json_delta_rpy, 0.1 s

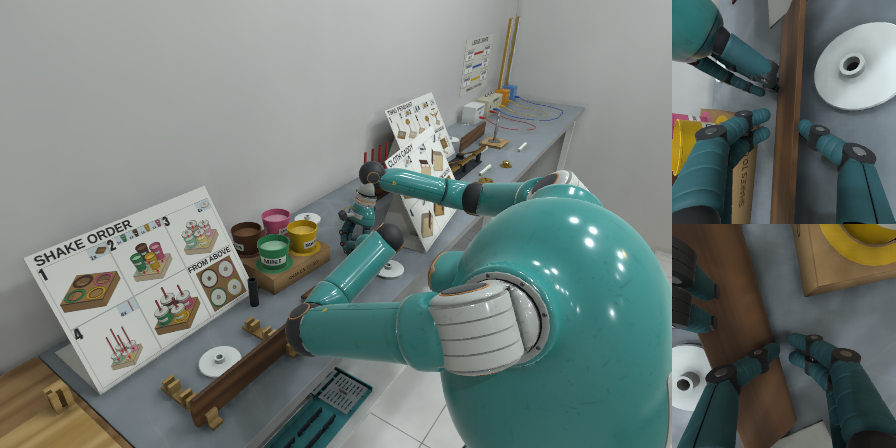R 540 -227 28, 11 20 -97, 97 -25 6, 9, tips 0 -13 145, 12 12 146, -12 13 147. L 477 -164 51, 60 -42 -68, -75 2 -66, 30, tips 0 24 145, 12 -23 147, -12 -23 147. Base. Camera -80 709 722, 52 -71 -48, -81 -59 0

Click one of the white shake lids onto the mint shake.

{"right": {"position": {"x": 0.7, "y": 0.0, "z": 0.4}, "grip": 0.11}, "left": {"position": {"x": 1.2, "y": -0.3, "z": 2.4}, "rotation": {"roll": 0.0, "pitch": -1.8, "yaw": 0.0}, "grip": 0.22}}
